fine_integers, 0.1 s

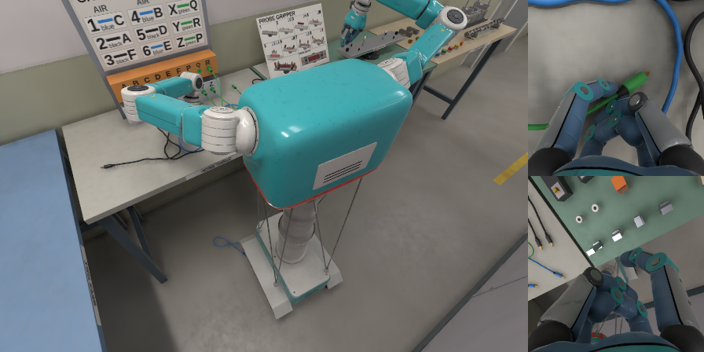R 400 -405 1118, 19 7 -98, -92 -33 -20, 0, tips 0 18 95, 15 0 123, 0 -16 67, -15 0 123. L 445 292 851, -30 25 -92, -72 58 39, 0, tips 0 -18 95, 6 0 121, 0 16 67, -7 0 121. Base. Camera -424 404 1597, 55 -29 -78, -45 -89 1
39995,-40474,111777,-24273,17099,-1735,0,0,1790,9536,1537,0,12301,0,-1621,6670,-1539,0,12297,44503,29236,85092,12613,-26360,-5367,0,0,-1781,9525,616,0,12117,0,1581,6707,-708,0,12122,0,0,0

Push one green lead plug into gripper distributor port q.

40046,-40442,111769,-24278,17103,-1731,0,0,2341,8446,1528,0,12304,0,-1601,7542,-1529,0,12299,44477,29294,84749,12593,-26348,-5381,0,0,-2384,8485,516,-50,12020,0,1658,7586,-663,-50,12074,0,1,-1
